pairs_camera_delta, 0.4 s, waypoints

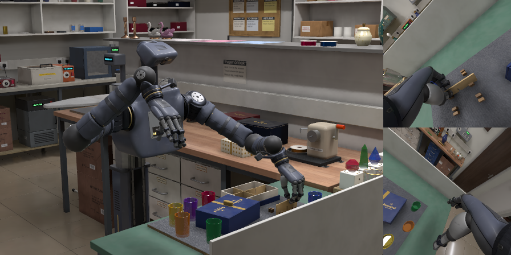R -68 41 1663, 1 98 21, 67 15 -73, 96, tips 15 -12 123, 21 106 124, 4 106 125, -13 107 122, -28 104 102. L 374 275 1979, 2 98 21, -65 -15 75, 0, tips 16 -42 123, 22 -54 124, 3 -54 122, -10 -40 66, -22 -39 60. Base. Camera 737, -1 -98 -21

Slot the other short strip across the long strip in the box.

R: position x=+0 y=+0 z=+0 | L: position x=-11 y=-49 z=+2 rotation rx=+0.1 ry=+9.1 rz=+1.9 thumb thumb_x=+3 thumb_y=-20 thumb_z=-9 index index_x=-1 index_y=+9 index_z=-4 middle middle_x=+1 middle_y=+8 middle_z=-5 ring ring_x=+0 ring_y=+0 ring_z=+0 little little_x=+0 little_y=+0 little_z=+0 | base forward=+0 left=+0 turn_left=+0.0
